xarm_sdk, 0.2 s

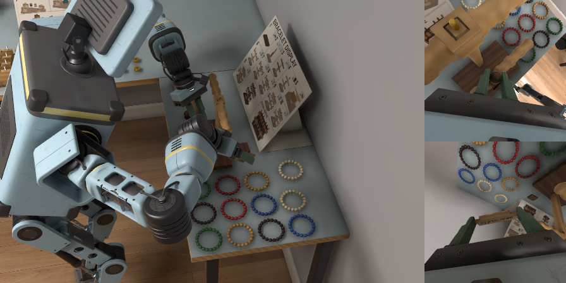R 493 -244 236, 63 7 -77, -51 79 -34, 89. L 454 19 150, 24 -44 -86, -88 -48 0, 24. Base. Camera 92 -1253 1481, 21 64 -74, 96 -29 1
right.set_servo_cartesian([492.7, -243.8, 236.0, -156.0, 32.2, -133.7])
right.set_gripper_position(686)
left.set_servo_cartesian([453.9, 18.5, 150.4, -179.9, -30.3, -61.5])
left.set_gripper_position(182)
base.move(0.0, 0.0, 0.0)

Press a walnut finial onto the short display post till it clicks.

right.set_servo_cartesian([492.7, -243.6, 235.4, -156.1, 32.2, -133.7])
right.set_gripper_position(619)
left.set_servo_cartesian([453.9, 18.5, 149.4, -179.9, -30.3, -61.5])
left.set_gripper_position(90)
base.move(0.0, -0.1, 0.0)
